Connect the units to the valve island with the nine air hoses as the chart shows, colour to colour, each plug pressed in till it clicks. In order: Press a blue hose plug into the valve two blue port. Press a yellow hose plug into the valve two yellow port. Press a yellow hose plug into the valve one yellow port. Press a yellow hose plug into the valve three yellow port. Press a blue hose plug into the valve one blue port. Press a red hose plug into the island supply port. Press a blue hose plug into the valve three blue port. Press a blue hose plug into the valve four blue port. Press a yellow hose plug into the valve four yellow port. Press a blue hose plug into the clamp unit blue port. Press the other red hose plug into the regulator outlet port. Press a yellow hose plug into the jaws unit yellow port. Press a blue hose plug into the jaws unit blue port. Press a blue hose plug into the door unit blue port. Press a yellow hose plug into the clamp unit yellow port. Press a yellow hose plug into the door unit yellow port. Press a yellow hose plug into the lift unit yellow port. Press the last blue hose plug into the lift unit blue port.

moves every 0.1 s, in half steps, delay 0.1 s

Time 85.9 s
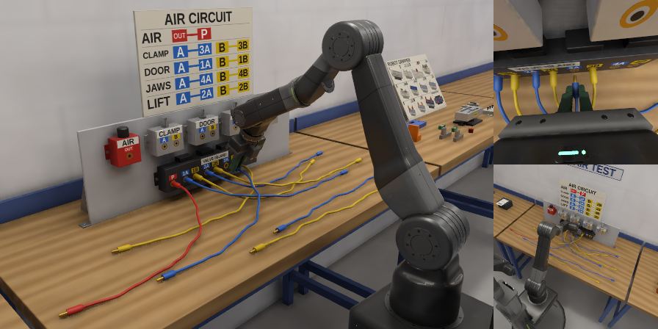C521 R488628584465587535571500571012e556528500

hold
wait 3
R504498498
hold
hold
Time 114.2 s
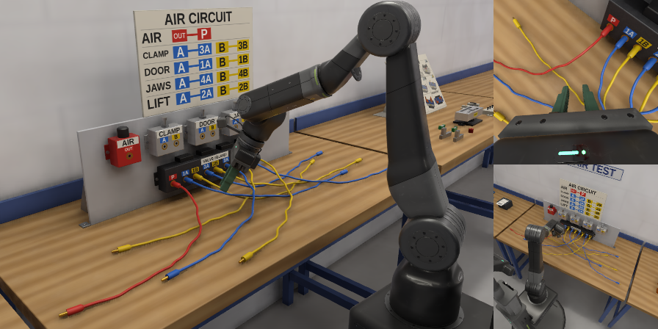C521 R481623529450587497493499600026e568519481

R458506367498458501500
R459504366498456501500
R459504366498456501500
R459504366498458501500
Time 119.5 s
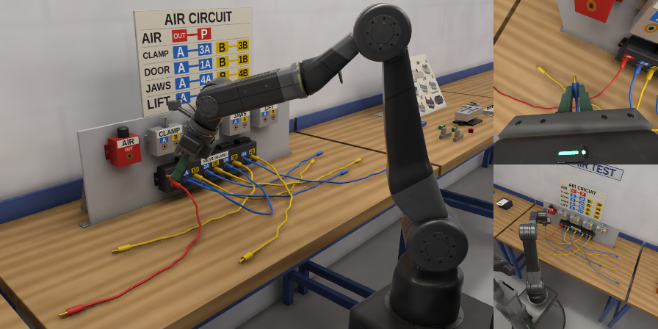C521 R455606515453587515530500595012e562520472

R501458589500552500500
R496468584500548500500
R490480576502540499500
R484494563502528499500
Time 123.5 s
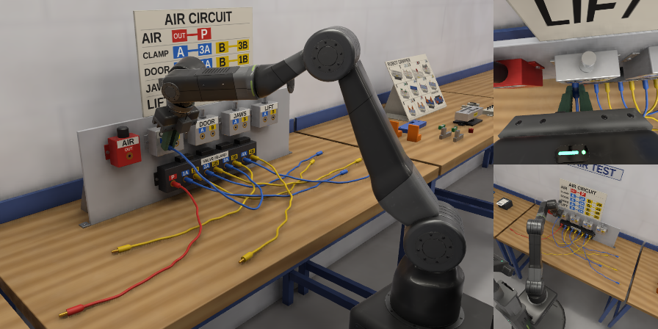C521 R444599549467588533571500571012e542531484

R498500505
R501498502
R503498501
R505498497501500502500
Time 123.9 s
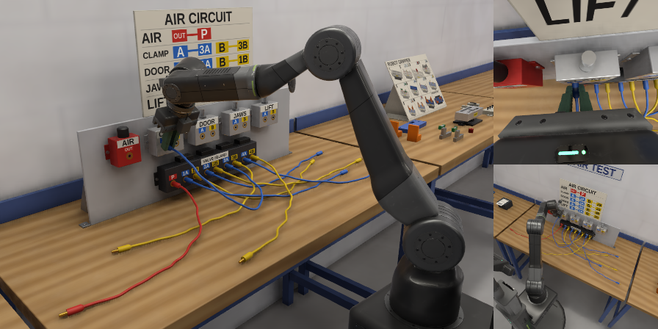C521 R444600549466588534570500571012e542530484

R507498496
hold
hold
hold
R505498497500500500514
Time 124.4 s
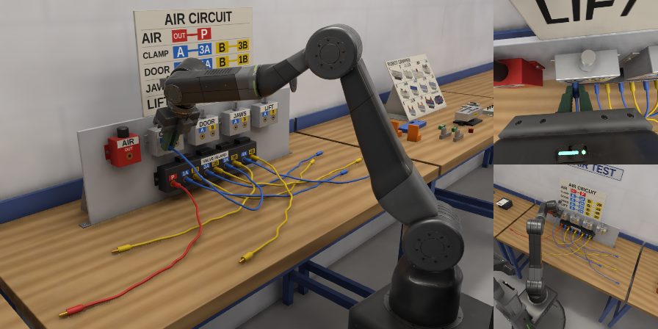C521 R444600549465587535570500571012e543530484

hold
R504498498
hold
R504498498
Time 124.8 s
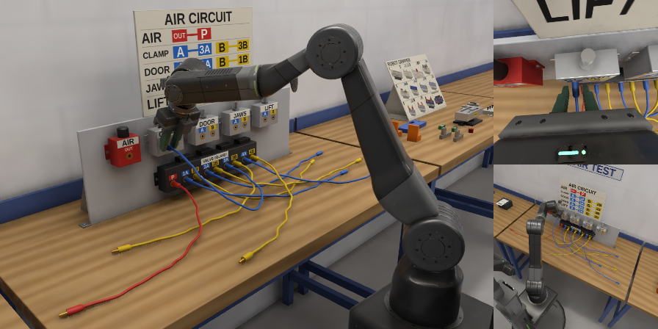C521 R444599549465587535570500571026e544530483

R507496496
R508490494
R509484491
R508472480500496500500
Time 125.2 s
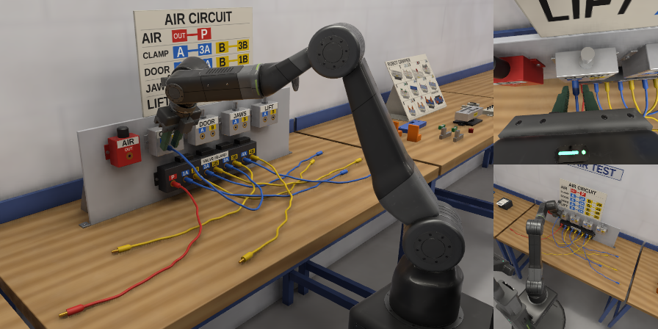C521 R445598548465587535570500571026e544529483

R507462463500492500500
R500460436500482500500
R489472410500472500500
R477494389500462500500
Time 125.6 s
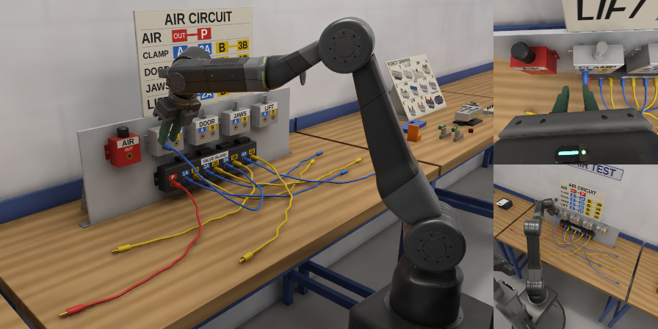C521 R445591537462587531563500578026e548526479

R469518377500456500500
R467536374500456500500
R467544374498456501500
R469548373498456501500
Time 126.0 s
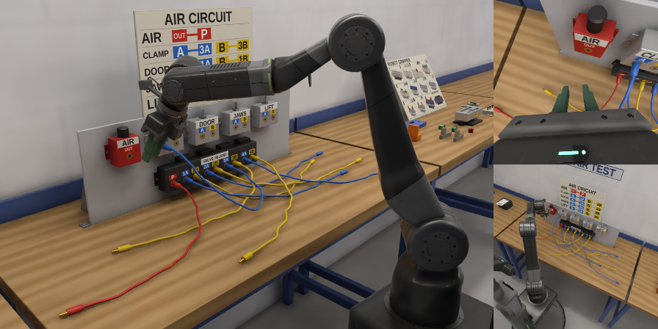C521 R438596511454587518536499593026e551524472

R469548373500454500500
R469548373500454500500
R470550374498456501500
R472550374498456501500
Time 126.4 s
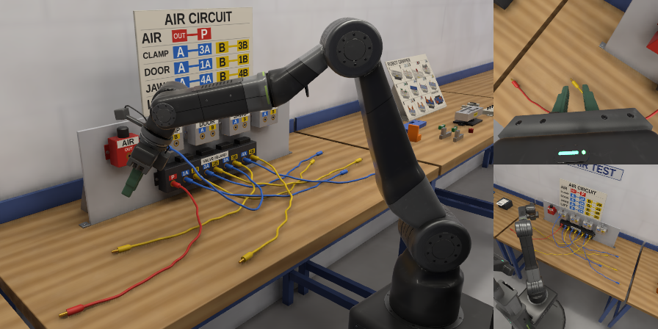C521 R431607484451587502504499600026e547526466

R472548374498456501500
R472548374498456501500
R470548374498456501500
R473548382498458501500
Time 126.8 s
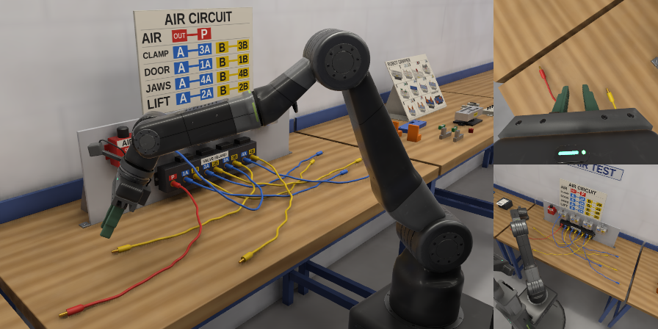C521 R425618457453587486472500596026e539530459

R476550392498460501500
R481546411499468503500
R485540434498476501500
R491526460498486501500
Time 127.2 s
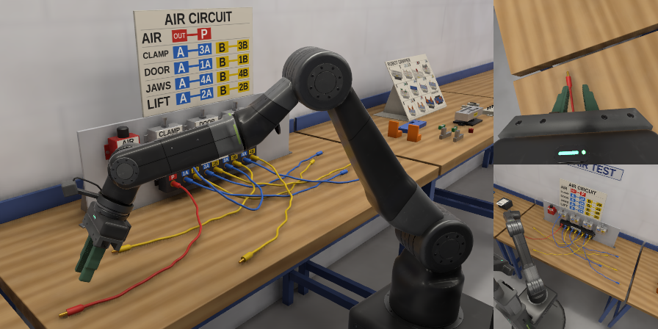C521 R420629435457587474448500585026e530537452

R498516481500492500500
R501506493
R501502497
hold
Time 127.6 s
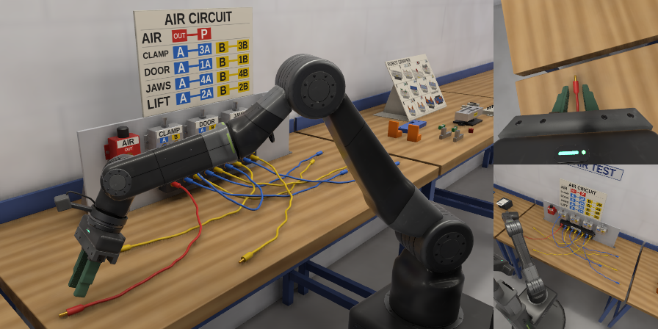C521 R419632431459587472443500582026e527540450

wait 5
R501498502
hold
hold
hold
R503504501
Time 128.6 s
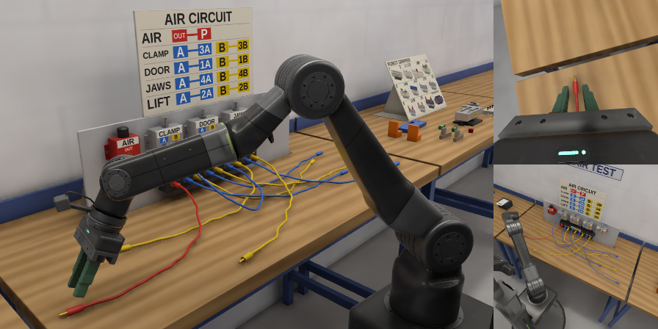C521 R418632431459587472443500582026e527541450

R502510499
R498520496
R496526495499500503500
R496530495
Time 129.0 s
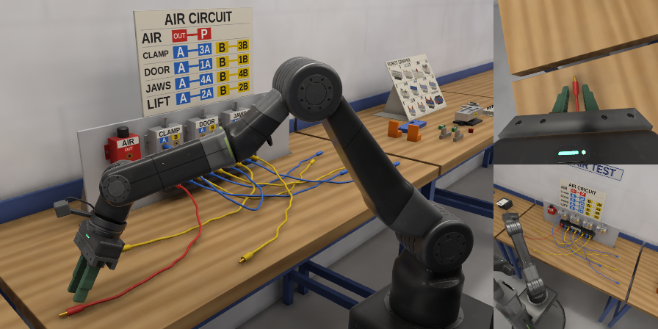C521 R418635431459587472443500582026e525542450

R496528497
R498522496
R499514498500500500474
hold
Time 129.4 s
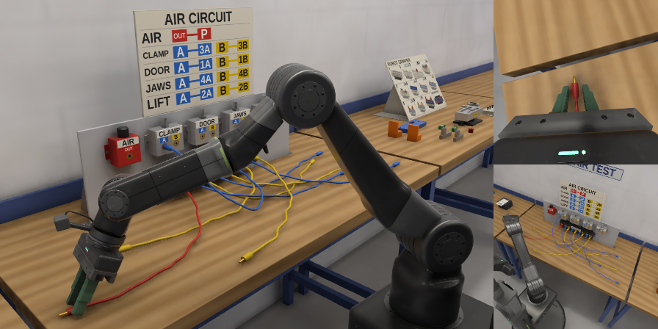C521 R417641430458586471443500582026e523544449

hold
hold
hold
hold
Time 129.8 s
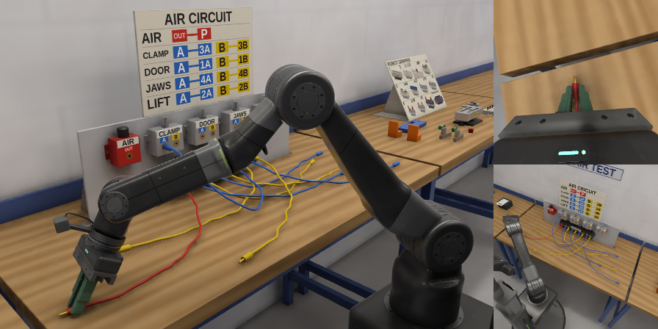C521 R417642430458586471443500582012e522545449

hold
R501490502
R502480504498502501500
R505462515498506501500
R509448531500514500500
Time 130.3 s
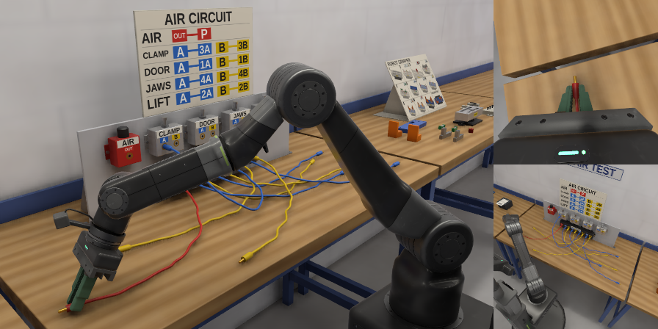C521 R417639431458586471444500583012e523544449

R512436556502526499500
R516434579500536500500
R522438600500544500500
R525442610500550500500
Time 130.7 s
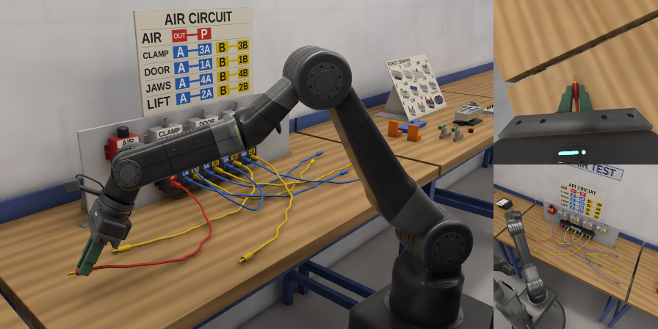C521 R419626444453586480463501593012e530537453

R526448617502552499500
R527450618502554499500
R527452618502554499500
R527450620500554500500
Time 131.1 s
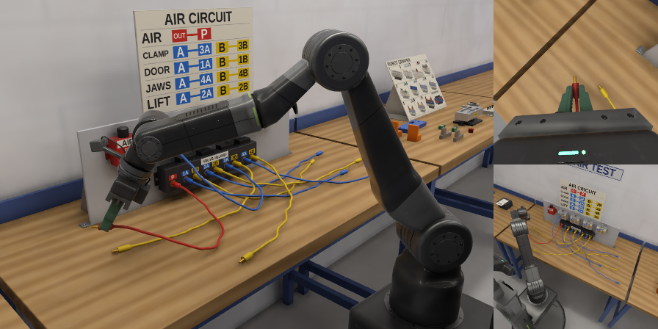C521 R424615469449586500500500600012e539531459

R529452619500554500500
R531452618502554499500
R531450618502554499500
R528452617502554499500
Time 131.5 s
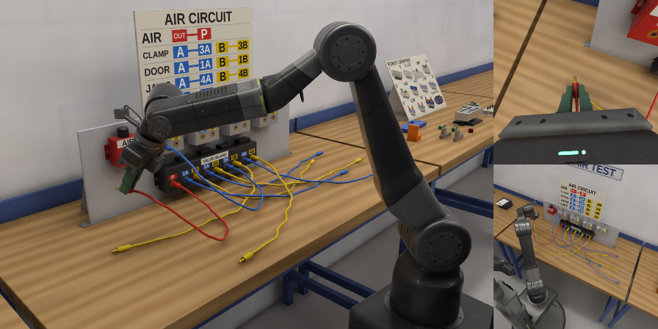C521 R430605494454586519539500592012e544528465

R522462609500548500500
R512476599500540500500
R498490579502528499500
R487500560502516499500
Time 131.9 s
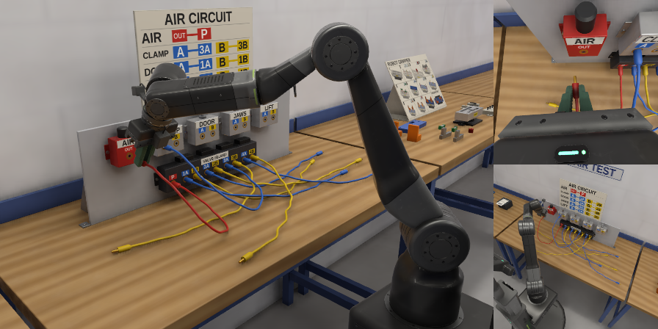C521 R434598517462587533567501575012e543528471

R482506540500508500500
R484506526
R491502513
R496498506
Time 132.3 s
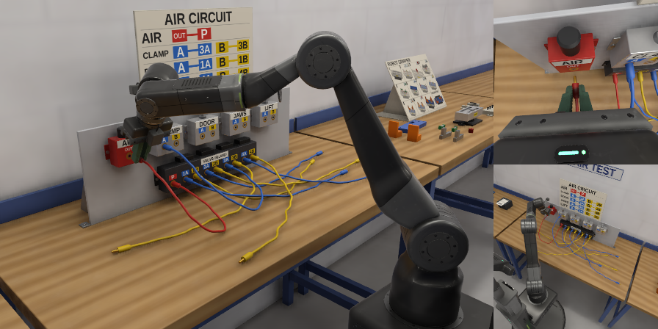C521 R430600525465587535571500571012e537532474

hold
R501498502
hold
hold
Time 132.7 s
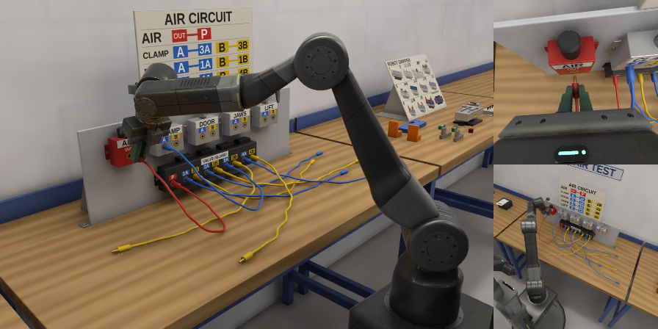C521 R429599525464587535571500571012e536533475

hold
hold
R504498498
hold
R504496498
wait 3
R501498502
R497498504503500501500
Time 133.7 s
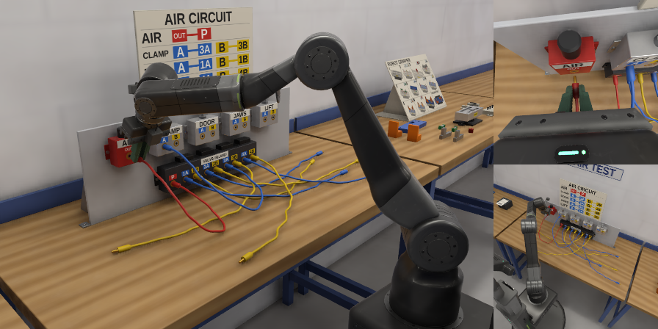C521 R429599525464587535571500571012e536533475

R496498506
R495498507
R495498507
R495498507
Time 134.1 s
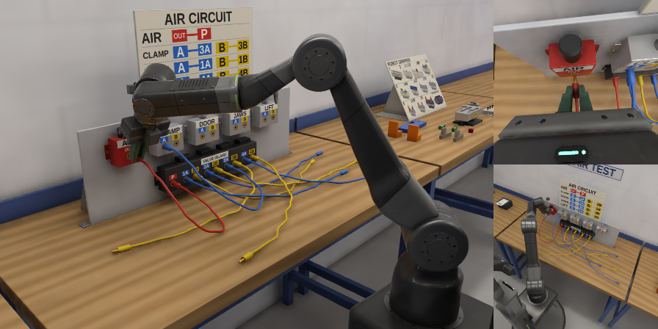C521 R428599526464586536571500571012e534534475

R495498509
R495498509
R494498510
R492498511
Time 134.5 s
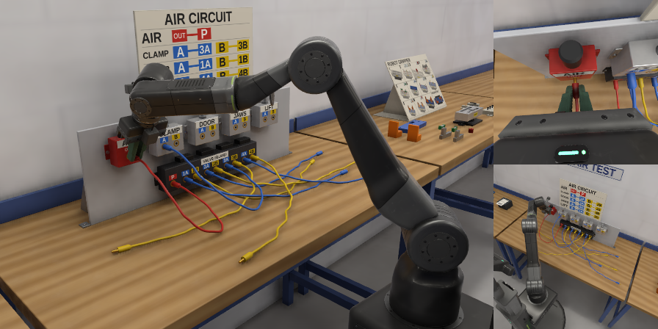C521 R426599528465586536571500571012e533535476

R490498512
R490498512
R487498515
R486498516
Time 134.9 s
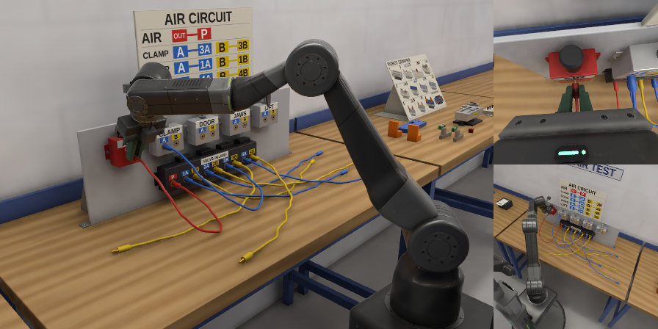C521 R425599529465587535571499571012e531537477

R486498516
R490498512
R492498511
R496498506
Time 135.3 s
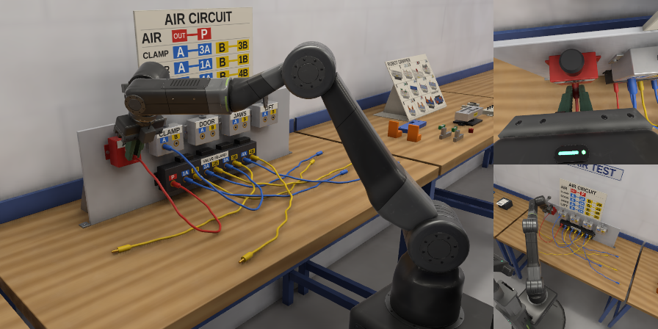C521 R425599529466587535571499571012e530538477

R499498503
R501498502
R504498498
R505498497
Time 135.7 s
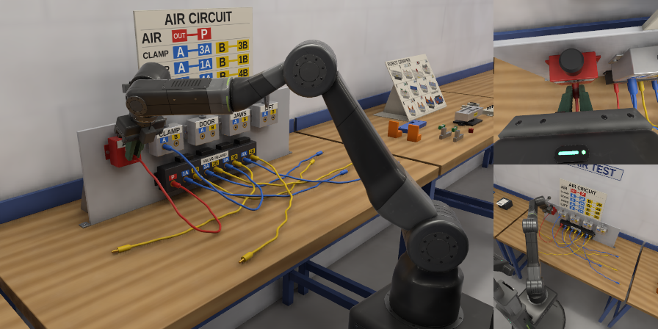C521 R425599529465587536571500571012e531537477

R507498496
hold
hold
hold
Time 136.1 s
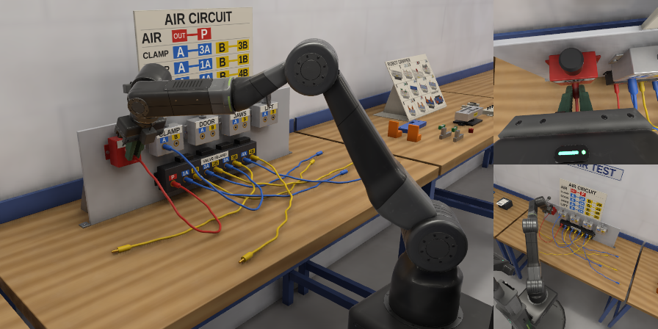C521 R425600529464586536570500571012e532536477

R507496496499500498514
R505496497
hold
R504498498
R505496497
R507496496
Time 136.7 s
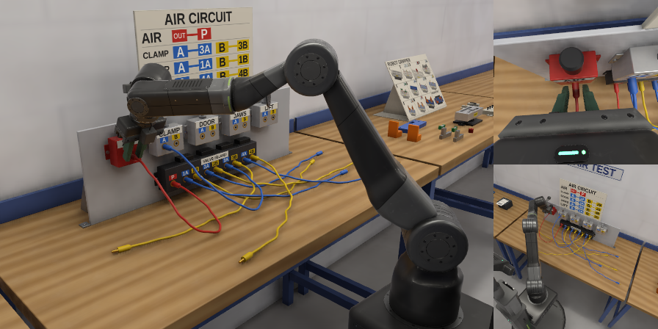C521 R425599529464586536570500571026e532536477

R508492494
R510484493
R518470487501494502500
R531460476498488501500
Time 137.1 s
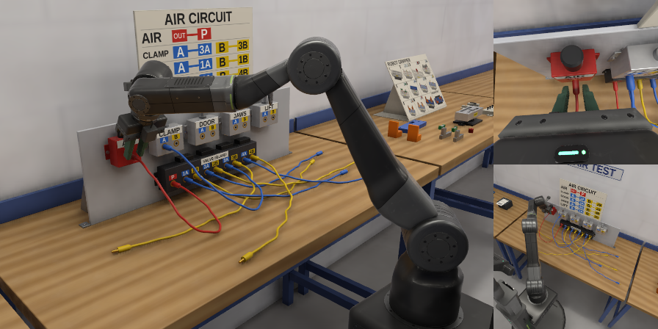C521 R426597528464586536570500571026e533535476

R548458466498478501500
R558464459500466500500
R569476451500454500500
R577488447500448500500
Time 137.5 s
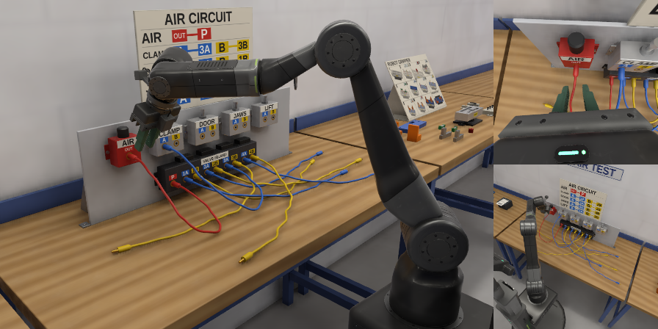C521 R436590520457586528554500584026e545527473

R578496446500446500500
R580498445499444498500
R580498445499444498500
R580498445499444498500
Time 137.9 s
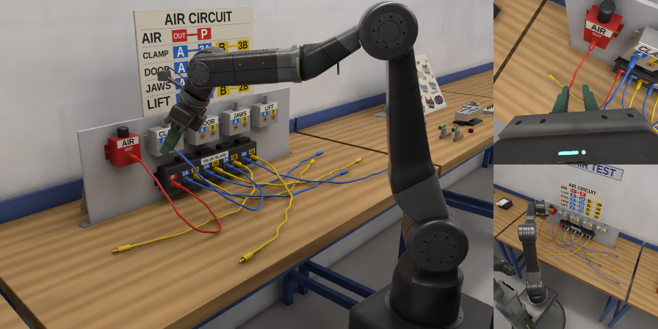C521 R453589509450586509517500599026e564519471

R582500444499444498500
R582500444499444498500
R581506447499446498500
R577520449499448498500
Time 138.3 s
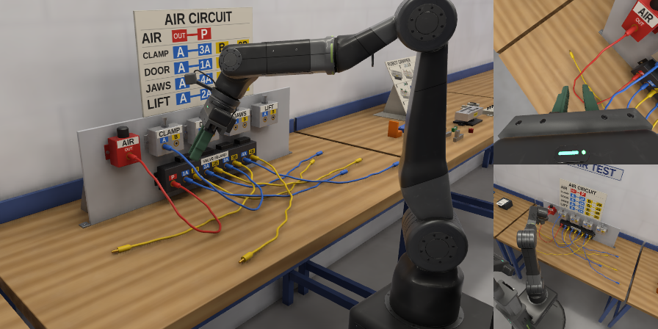C521 R470589497451586488476499597026e580515468

R571546454499452498500
R563570460499458498500
R554596465499464498500
R550612469500468500500
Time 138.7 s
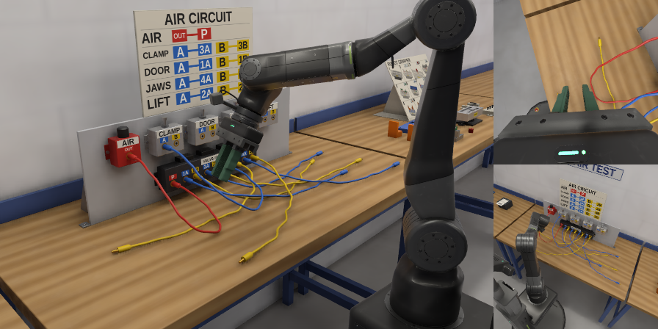C521 R484601487458586473445500584026e587515467

R547614473500468500500
R547604473500470500500
R543584474501472497500
R538562477502476499500
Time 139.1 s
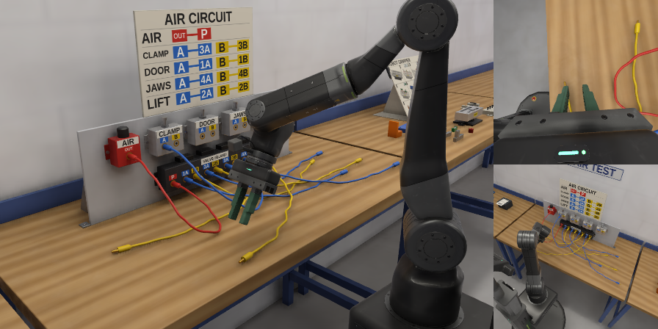C521 R494624481465586464428500569026e581515469

R528538484500482500500
R520520490500490500500
R509508496500494500500
R504502498
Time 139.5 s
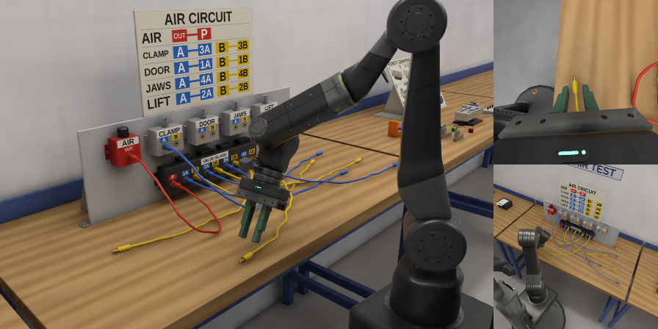C521 R499632478469587460420500560026e577516470

hold
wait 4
R498500501
hold
hold
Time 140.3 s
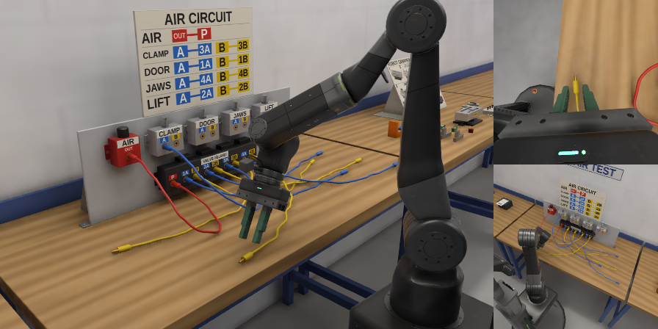C521 R499632478470586460420500560026e576516470

hold
R502504499
R501510497
R498520496
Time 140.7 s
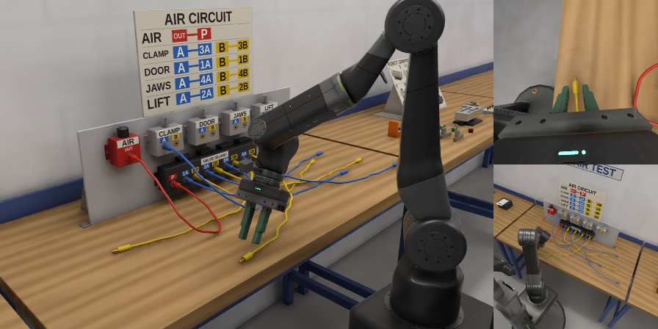C521 R499633478470586460420500560026e576516471

R496526495
R497532495
R497530495
R498522496
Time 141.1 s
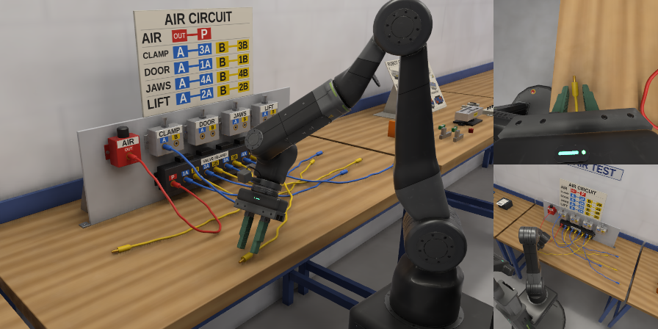C521 R498639477470586460420500560026e571517472

R499514498500500500474
R502506499
hold
hold
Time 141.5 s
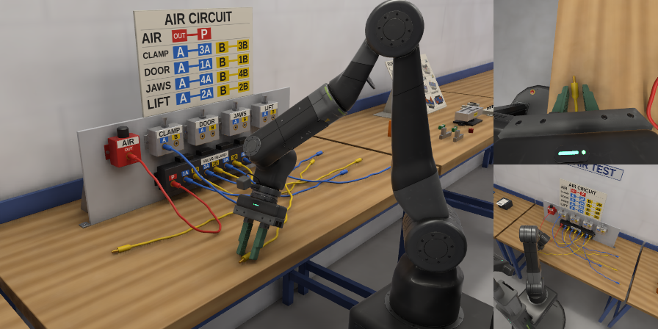C521 R498642476470586460420500560024e568518472

hold
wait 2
R500492500
R502480504500502500500
R503460514500506500500
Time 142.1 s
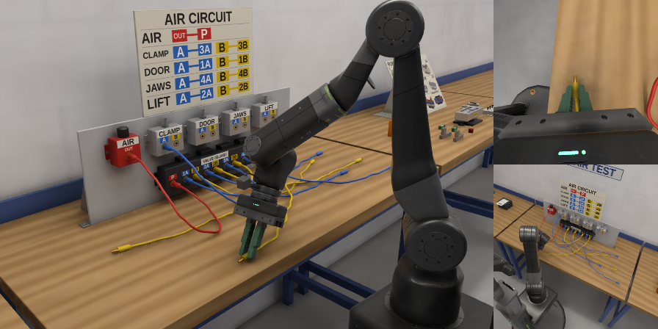C521 R497641476470586460420500560012e568518472

R505440529500512500500
R506418544500518500500
R504400554500522500500
R506388557500524500500
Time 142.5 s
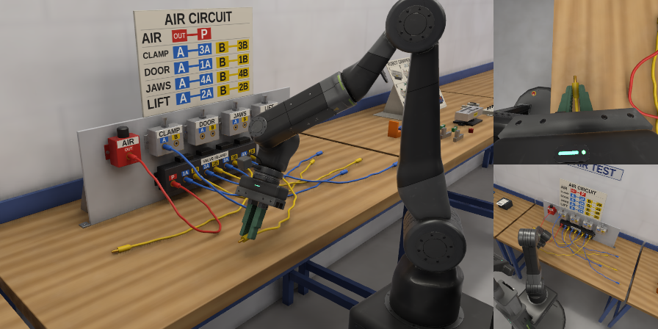C521 R498629482466586463425500566012e579516470

R506382557500524500500
R505384560500526500500
R504394567500528500500
R506416581500534500500
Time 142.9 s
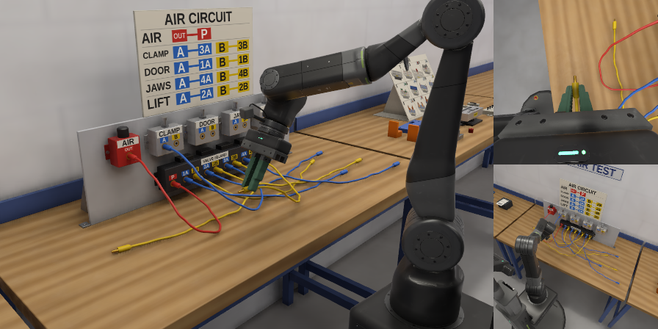C521 R499604495460586469439500579012e593514466

R508438598500542500500
R509462614500548500500
R511480624502552499500
R512492630502556499500
